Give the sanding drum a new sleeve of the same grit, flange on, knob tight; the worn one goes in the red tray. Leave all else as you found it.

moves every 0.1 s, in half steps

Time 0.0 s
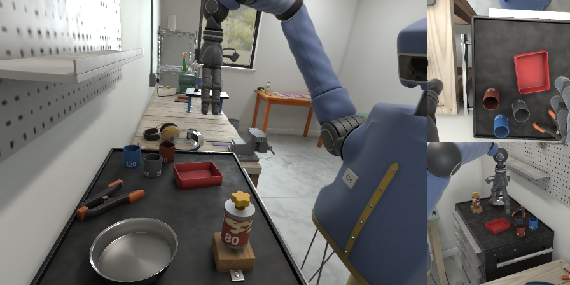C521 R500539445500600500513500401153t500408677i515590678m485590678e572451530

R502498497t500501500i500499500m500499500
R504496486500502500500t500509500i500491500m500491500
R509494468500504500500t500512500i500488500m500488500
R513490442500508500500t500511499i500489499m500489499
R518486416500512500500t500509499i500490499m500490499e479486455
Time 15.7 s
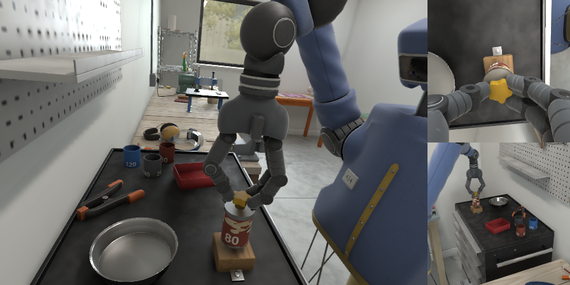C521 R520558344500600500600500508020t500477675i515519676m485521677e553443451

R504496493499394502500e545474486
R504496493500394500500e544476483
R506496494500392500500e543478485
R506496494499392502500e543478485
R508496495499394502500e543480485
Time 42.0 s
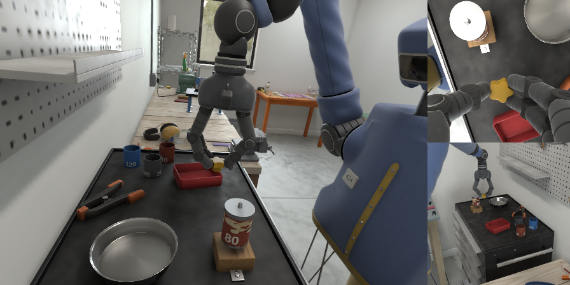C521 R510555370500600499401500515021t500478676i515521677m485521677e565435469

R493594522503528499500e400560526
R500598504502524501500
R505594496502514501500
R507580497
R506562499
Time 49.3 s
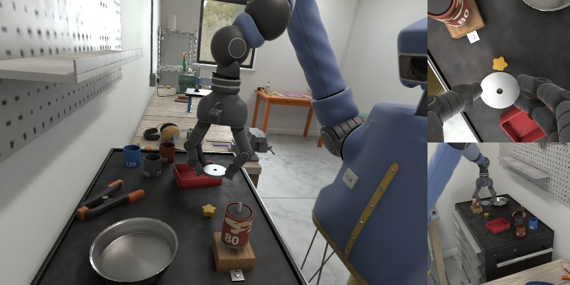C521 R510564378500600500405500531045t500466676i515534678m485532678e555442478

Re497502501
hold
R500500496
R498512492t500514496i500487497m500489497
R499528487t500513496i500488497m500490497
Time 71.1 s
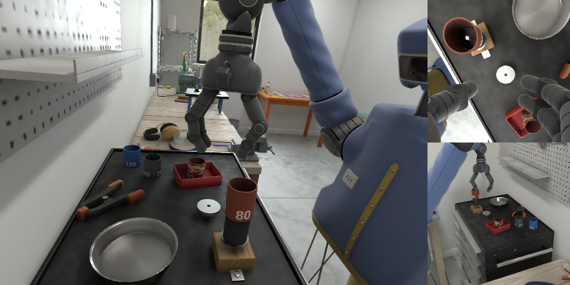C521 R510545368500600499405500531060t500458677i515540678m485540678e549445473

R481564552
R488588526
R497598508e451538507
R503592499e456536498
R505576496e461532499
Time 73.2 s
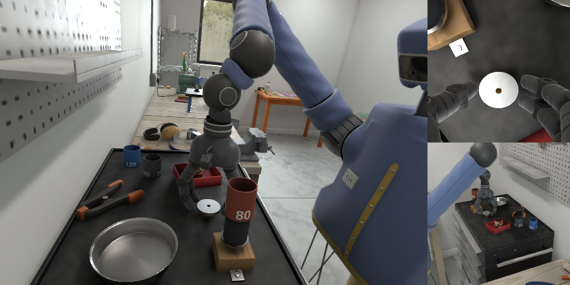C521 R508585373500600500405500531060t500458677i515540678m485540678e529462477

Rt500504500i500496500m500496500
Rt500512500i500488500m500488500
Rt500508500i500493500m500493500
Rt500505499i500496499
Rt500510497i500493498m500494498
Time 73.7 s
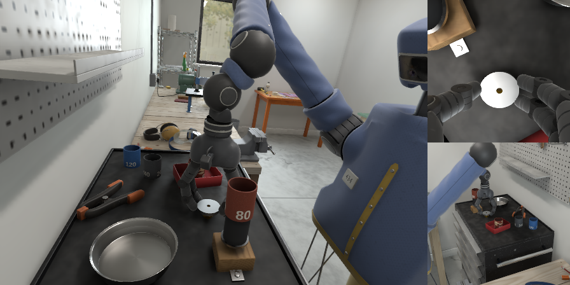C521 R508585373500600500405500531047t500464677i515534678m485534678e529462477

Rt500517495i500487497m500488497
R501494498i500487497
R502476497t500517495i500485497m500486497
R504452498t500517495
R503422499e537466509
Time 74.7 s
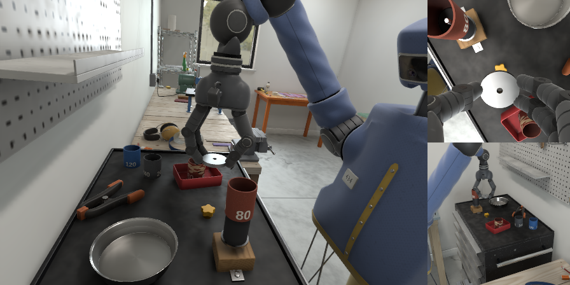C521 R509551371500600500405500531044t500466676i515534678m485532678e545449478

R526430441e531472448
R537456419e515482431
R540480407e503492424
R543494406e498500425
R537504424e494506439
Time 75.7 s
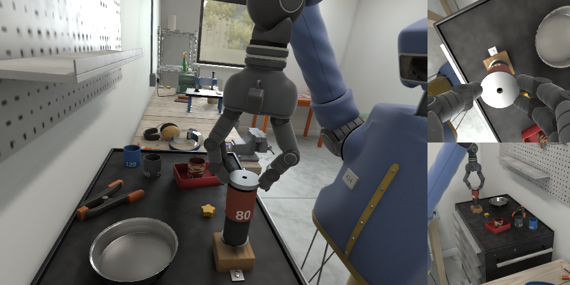C521 R521548344500600500405500531044t500466676i515533678m485532678e547446454

hold
hold
R501504498t500521494i500482495m500485496
R501510498t500527490i500477493m500479494
R503514499t500528490i500476493
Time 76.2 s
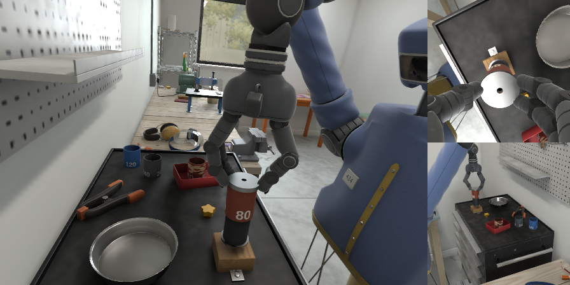C521 R521550344500600500405500531044t500467676i515533678m485532678e546446454

R503516499t500529489m500478493
R504518498i500475492
R504518498t500528490
R504512498
hold
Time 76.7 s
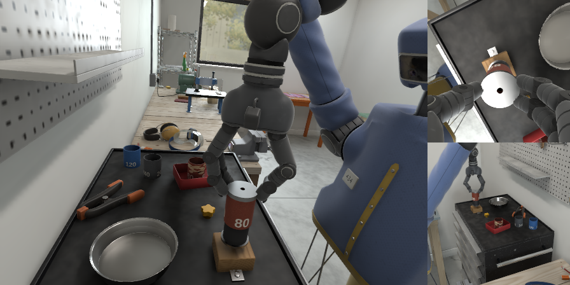C521 R521554344500600500405500531043t500467676i515533678m485532678e544448454

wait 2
Rt500525492i500478494m500480495
R503500499t500523493i500479494m500482495
R503504499t500521494i500481495m500483496
R503508499t500520494i500482495m500484496
R502508497m500485496
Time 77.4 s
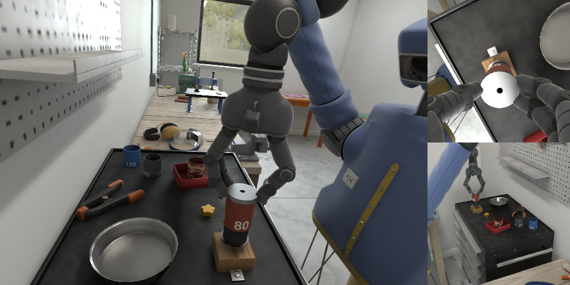C521 R521556344500600500405500531044t500467676i515533678m485532678e543449454

R502508497t500519494i500483495m500486496
R504508498t500519495i500483496
R503508499t500518495i500484496
R503508499
R501508498m500487497
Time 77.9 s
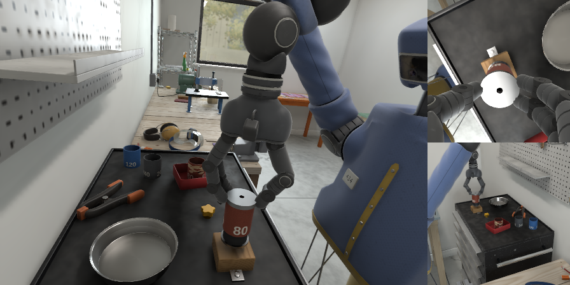C521 R521558344500600500405500531044t500466676i515533678m485532678e541450454

R502510497
R504510498
R503510499
R503508499
R503508499
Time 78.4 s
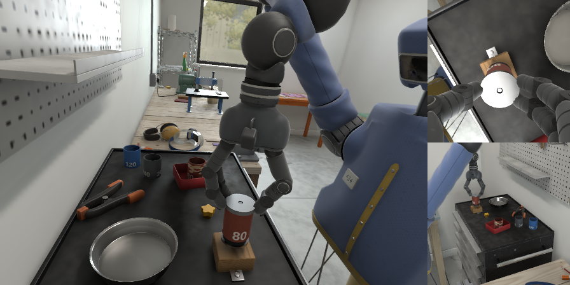C521 R521561344500600500405500531044t500466676i515533678m485532678e540451454

R504508498
R504510498
R502508497
R501508498
R503508499
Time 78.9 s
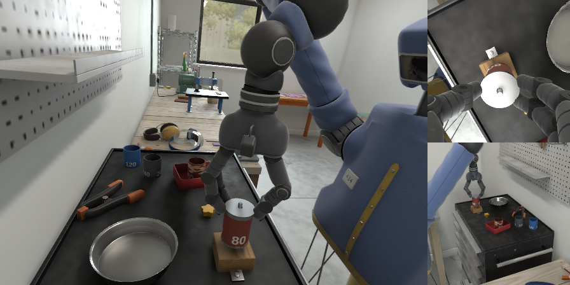C521 R521564344500600500405500531044t500466676i515533678m485532678e538453453

R503508499
hold
R501498498
hold
hold
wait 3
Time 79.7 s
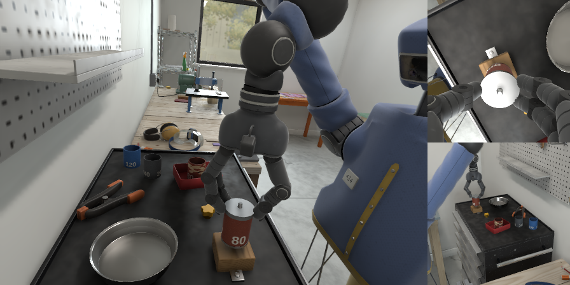C521 R521564344500600500405500531044t500466676i515533678m485532678e538453453

R504500498500502500500t500510497i500491498m500493498
R504500498500504500500t500501500i500499500m500499500
R504500498500500500500t500499500i500501500m500501500
R504500498500496500500t500497500i500502500m500502500
Rt500497500i500503500m500504500
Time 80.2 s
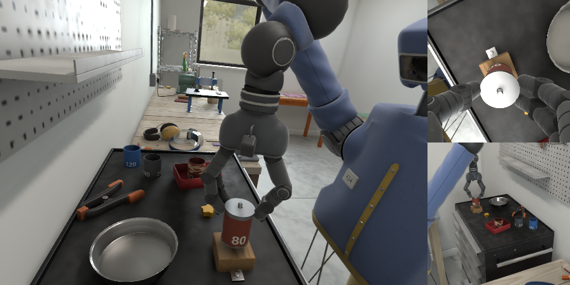C521 R521564344500600500405500531049t500464676i515536678m485534678e538453453

R501496498t500497500i500503500
R501492498
R503488499i500501500m500502500
R504474498t500499500
R501458498
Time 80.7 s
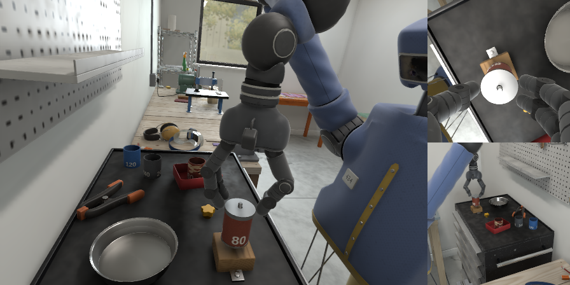C521 R521560344500600500405500531054t500461676i515538678m485537678e539452454

R498448506
R495448518
R483464541
R472484565
R463498583
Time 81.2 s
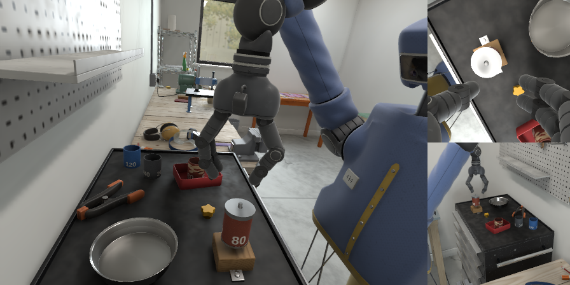C521 R516551355500600500405500531055t500461676i515538678m485538678e544448463

R461504591
R466524580
R475546562
R485572538e469528530
R495588518e459534512
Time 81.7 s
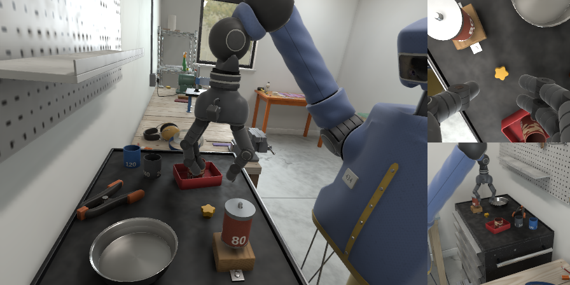C521 R509561372500600499405500531055t500461676i515538678m485538678e540452479

R498586506e457538501
R503572499e461534499
R504552498e472526499
R504532498e481518500
R504514498e489510502
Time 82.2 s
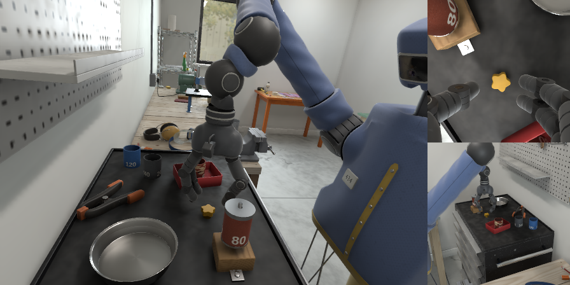C521 R508579373500600500405500531055t500461676i515538678m485538678e532460478

Re493506503
hold
hold
R501512498t500504500i500496500m500496500
R500526500t500505500i500495500m500495500
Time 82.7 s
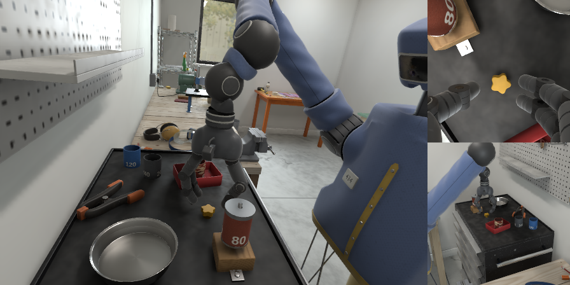C521 R508581373500600500405500531051t500463676i515536678m485536678e530461478

R502532501i500495500m500495500
R503528499500502500500t500501500i500499500m500499500
R503524499t500504499i500496499m500497499
R501518498t500503500i500497500m500498500
R501508498t500505499i500496499m500496499
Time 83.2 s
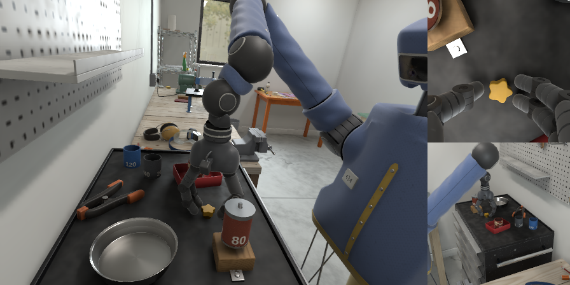C521 R508588373500600500405500532041t500468676i515531678m485531678e526465477

Rt500500501i500499501m500499501
Rt500505499i500496499m500496499
Rt500499501i500501501m500500501
Rt500503500i500497500m500497500
Rt500510501i500489501m500489501
Rt500511500i500488500
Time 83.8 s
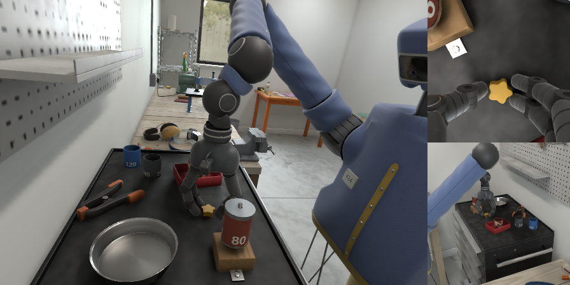C521 R508588373500600500405500532026t500475677i515524678m485524678e526465477

Rt500501500i500499500m500499500
Rt500505498i500497498m500496498
Rt500512495i500492496m500491496
Rt500518493i500487495m500486495
Rt500516494
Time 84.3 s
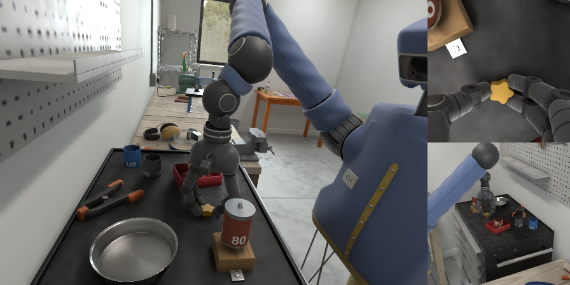C521 R508588373500600500405500532020t500479676i515521677m485522678e526465477

R504496498t500510496i500491497m500490497
R504480498i500491498
R501460498500498500500e519480507
R501440498500494500500
R503430499500490500500
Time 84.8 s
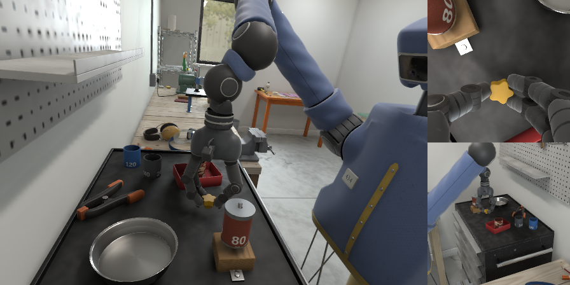C521 R508579373500600500404500529021t500478676i515521678m485522678e530461478

R501428498500480500500
R501434498500470500500
R502434497500466500500
R503434495502466501500t500512496i500490497m500490497
R505436492502464501500t500514495i500489496m500489496e544464487
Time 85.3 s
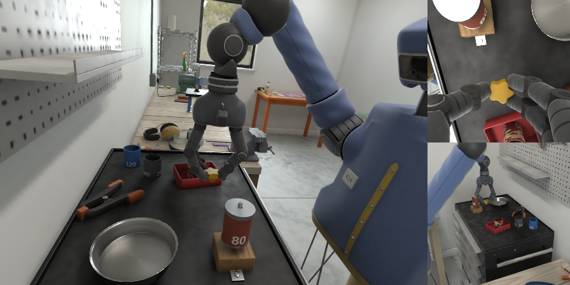C521 R508563373500600500400500504021t500478676i515521678m485522678e540452479

R508440484500466500500t500516494i500488496m500487496e547462482
R511452479500472500500e574444466
R512466474500478500500t500515494e602428449
R514472474500480500500t500513495i500489496m500489496e608432443
R517476470499478502500t500515494i500488495m500487495e601444439
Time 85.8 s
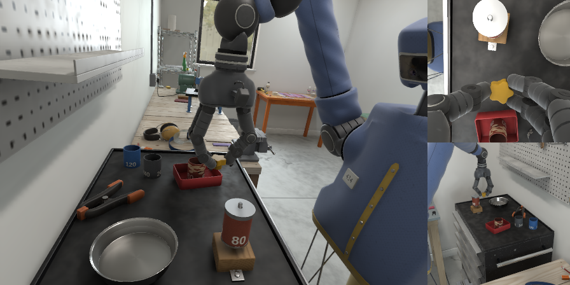C521 R510552368501600500402501479020t500479676i515521678m485522678e563436468

R520480458499472502500e605452425
R524486447500468500500i500488496m500487496e601462413
R530490441500466500500e590472411
R530494438497464501500e581480414
R529498440497466501500e570490416
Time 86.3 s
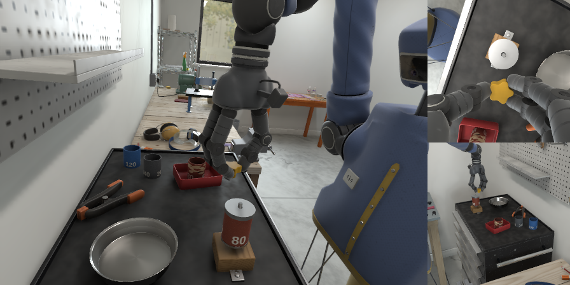C521 R517549353500600501414500448020t500479676i515521677m485522678e590426445

R527504446498472499500e549498427
R523514453498484499500e511506457
R515522465e479508484
R509524482t500511496i500491497m500491497
R506518494t500510496i500492497
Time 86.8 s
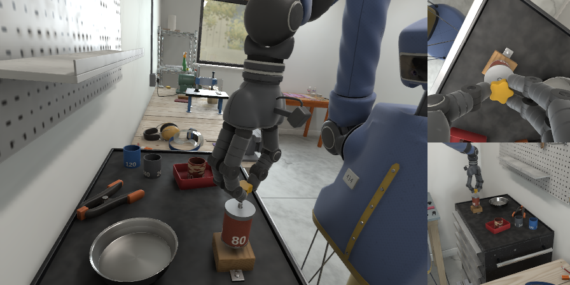C521 R521554344500600500420500440020t500479676i515521677m485522678e594427433

R506510499
hold
hold
hold
R502504497
R504510498
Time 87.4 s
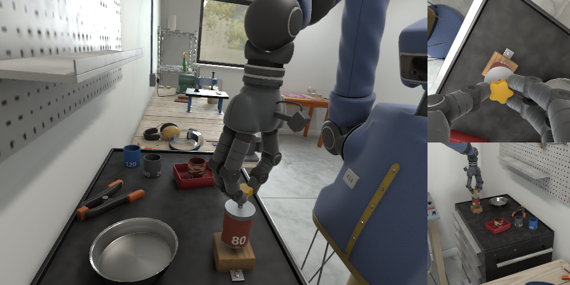C521 R521555344500600500420500440021t500478676i515521677m485522678e593427433

R504514498
R504512498
R504506498
hold
Rt500512496i500491497m500490497
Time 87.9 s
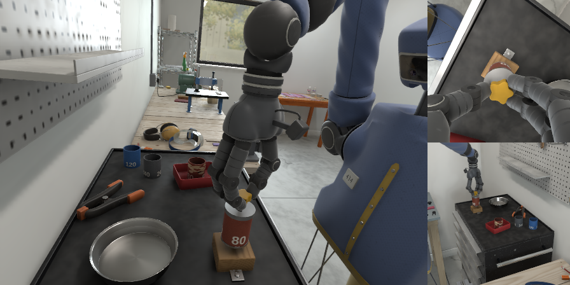C521 R521558344500600500420500440020t500479676i515521677m485522678e592428433

Rt500514495i500489497m500488496
Rt500515494i500488496m500487495
R504500498
R504502498
R504498498m500487496
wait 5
R504498498500502500500
R505498496500508500500e484502506
R505498496500516500500e471504515
R503500495501532498500e451510528
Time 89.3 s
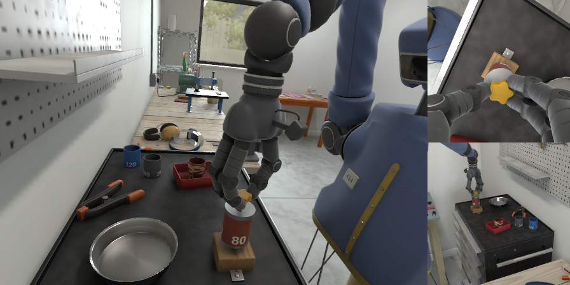C521 R521558344500600500416500445020t500479676i515520677m485522678e590428435

R503500495501552498500e432516540
R503500495500576500500
R503500495500596500500
R505500496501598498500
R503500495501592498500e464512512
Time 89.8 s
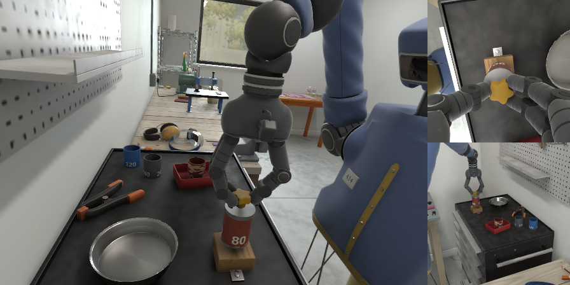C521 R521558344500600500401500512020t500479676i515520677m485522678e576431443

R502500497501592498500
R504500498500598500500
R504502498500604500500
R504502498501606498500
R504502498501606498500e453524510
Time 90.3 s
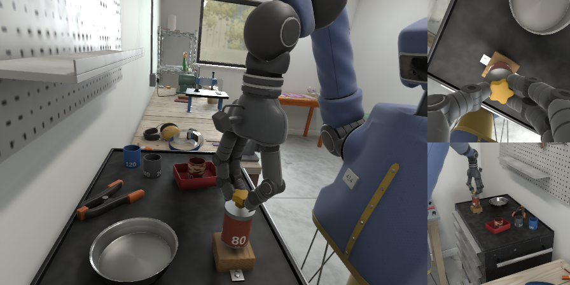C521 R521558343500600500449500586020t500479676i515520677m485521678e565436448

R504502498501608498500
R504502498501608498500
R504502498501608498500
R504502498500608500500e452526508
R506502499500606500500
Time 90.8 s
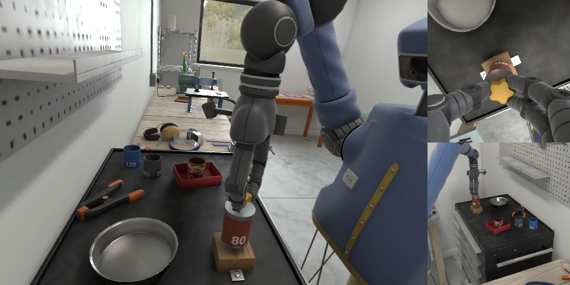C521 R520558343500600500544500590020t500479676i515520677m485521678e553442451

R506502499501606498500
R504502498501602498500e457530504
R505502496501600498500
R507502497500604500500
R505504496500604500500e463530502
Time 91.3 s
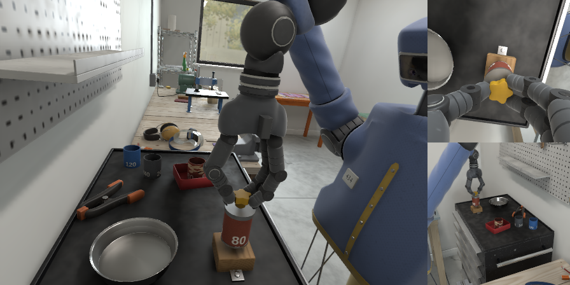C521 R520558344500600500597500525020t500478676i515520677m485520677e542449454

R505502496501602498500
R505502496501602498500
R505502496501604498500e464530501
R505500496501602498500
R505500496500602500500
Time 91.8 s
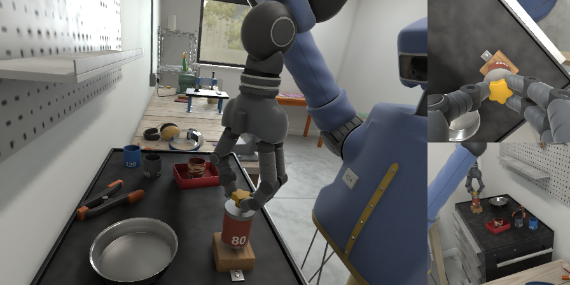C521 R521558344500600500570500429020t500477676i515519677m485520677e534456455

R505500496500600500500e469528500
R505498496500598500500
R505500496500600500500e475526498
R505500496501598498500
R503500495501584498500
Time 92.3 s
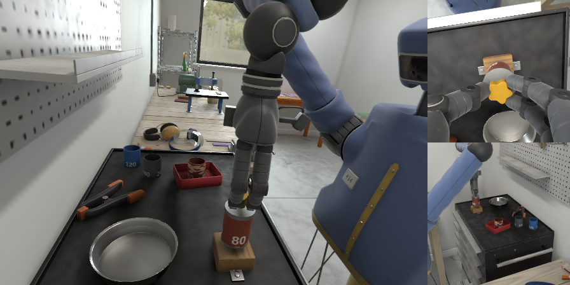C521 R521558345500600500486500401020t500477676i515519677m485520677e527463454

R503500495500548500500
hold
hold
R503496495e508490503
R502494497e515482502
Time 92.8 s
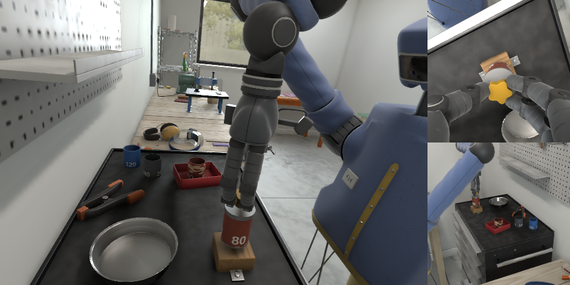C521 R521558344500600500466500406020t500477676i515519677m485520677e526463454

Re510488504
hold
hold
R503498499500500500500
hold
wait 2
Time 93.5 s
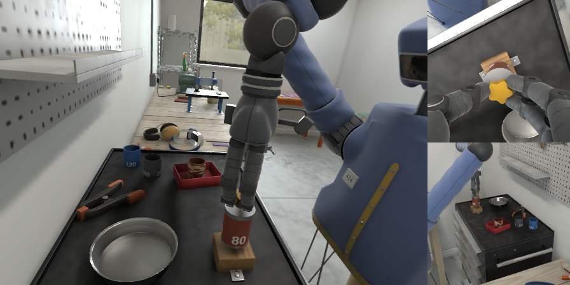C521 R521558345500600500466500406020t500478676i515519677m485520678e528462455

R502496497500498500500t500510497i500494498m500493498e506496499
R503494495500494500500t500502500i500499500m500499500e512488500
R503494495500492500500t500499500i500501500m500501500e509490501
R502496497500490500500t500498500i500503500m500503500e503496502
R502498497500482500500t500497499i500504499m500504499e503498502
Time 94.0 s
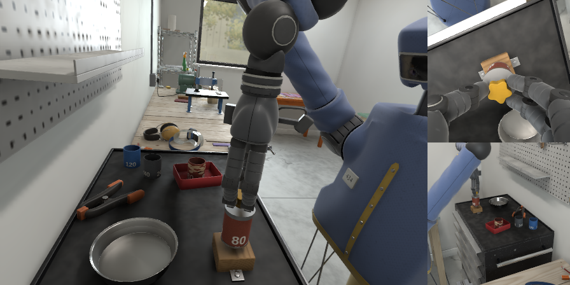C521 R521557344500600500471500404024t500475677i515521677m485522678e530460454

R502498497500468500500t500495499i500506500m500507500
R501498498500440500500t500495499i500506500
R500498500499416502500t500496500i500505501e519480503
R501498498499404502500t500499501
R503496499500400500500e529474499
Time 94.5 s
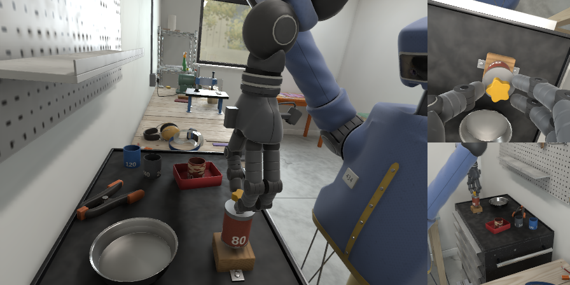C521 R521557344500600500539500408037t500469676i515528678m485528678e534455455

R501498498500400500500
R500498496500400500500e531476496
R502498497500398500500
R502496497499400502500
R502498497499400502500e532476494
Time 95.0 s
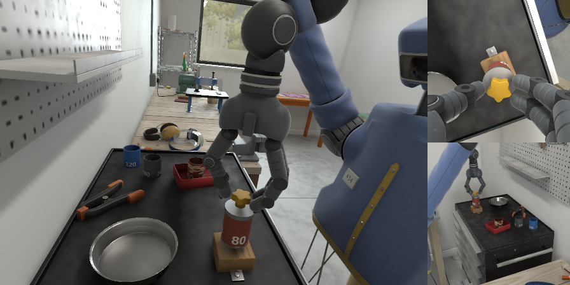C521 R521557344500600500595500468036t500470677i515528678m485528678e543449453

R502498497500400500500
R502498497500398500500e537474490
R502498497499396502500
R504496498499394502500
R505498496500394500500e541476488
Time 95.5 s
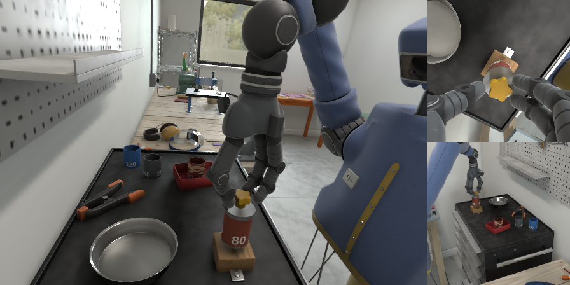C521 R521557343500600500574500567036t500470677i515528678m485528678e554441451

R504498498500396500500
R504498498500394500500
R504498498498394499500e541480488
R504498498497396501500
R506496499499396502500
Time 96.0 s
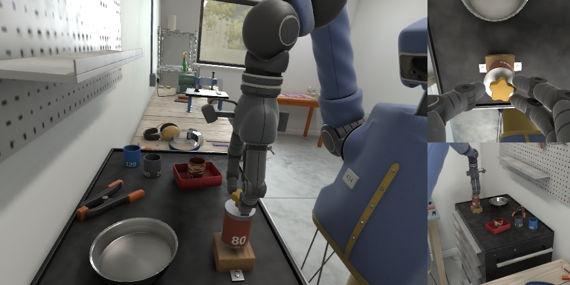C521 R521557343500600500486500599036t500470677i515528678m485528678e566435447

R506496499499392502500
R503498499500392500500e545482479
R503498499500390500500
R504498500500390500500
R504498500498390499500e547486475
